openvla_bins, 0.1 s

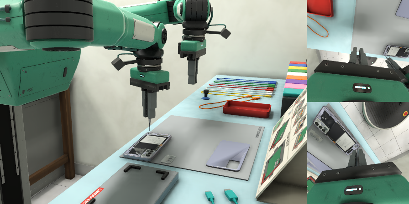R -11 30 926, 0 96 26, -65 -20 73, 8. L 120 -68 1038, -1 96 27, -40 24 -88, 8. Base. Camera 337, 0 -97 -26

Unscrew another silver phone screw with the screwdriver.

128 130 128 128 128 128 0 128 128 128 128 128 128 21 128 128 128
